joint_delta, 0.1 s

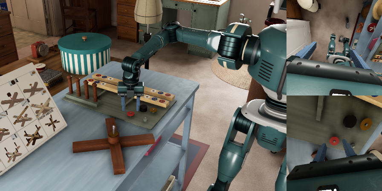R joints 103 106 -116 104 -97 77 -36, 277 -553 904, 0 0 -100, -59 81 0, 52. L joints 151 41 -110 110 140 -97 64, 315 157 1264, 0 0 -100, 0 -100 0, 110. Torso joints 429. Base. Camera 1158 112 1604, -72 -49 -50, -57 82 2

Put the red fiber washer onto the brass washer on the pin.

R488491478491499464502500
